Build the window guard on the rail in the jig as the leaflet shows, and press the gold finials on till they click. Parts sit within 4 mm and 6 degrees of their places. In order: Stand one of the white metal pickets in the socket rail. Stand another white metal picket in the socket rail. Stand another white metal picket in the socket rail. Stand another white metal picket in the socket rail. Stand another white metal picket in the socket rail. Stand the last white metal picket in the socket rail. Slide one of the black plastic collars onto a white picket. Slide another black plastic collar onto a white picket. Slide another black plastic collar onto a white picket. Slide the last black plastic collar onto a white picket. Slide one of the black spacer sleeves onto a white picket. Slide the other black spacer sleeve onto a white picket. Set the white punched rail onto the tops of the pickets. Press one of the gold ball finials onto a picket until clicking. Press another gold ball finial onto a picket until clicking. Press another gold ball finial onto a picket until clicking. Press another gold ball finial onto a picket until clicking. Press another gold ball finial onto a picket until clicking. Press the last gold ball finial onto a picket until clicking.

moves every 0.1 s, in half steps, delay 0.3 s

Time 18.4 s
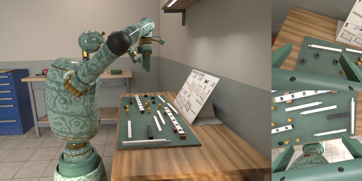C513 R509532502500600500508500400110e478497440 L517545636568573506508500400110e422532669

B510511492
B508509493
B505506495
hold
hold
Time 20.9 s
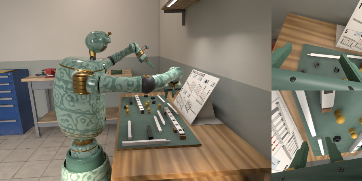C513 R552591568493584554401501486040e506548484 L529545639568573503503500400110e438532678

hold
hold
hold
R497526506
R498550511
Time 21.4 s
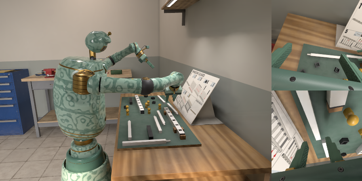C513 R554597571494583555401500489040e505552491 L529545639568573502503500400110e438532678

R496552510
R499540504
R499522499
R500506500501502499460
R500500500
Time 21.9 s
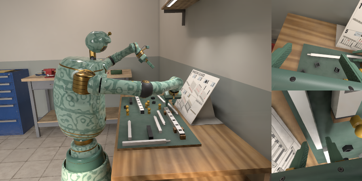C513 R554607573494583555401500488040e504556494 L529545639568573502503500400110e438532678

R497500500500500500500
hold
R499496499
R498472493
R497446483500504503500
R492442465502526518500
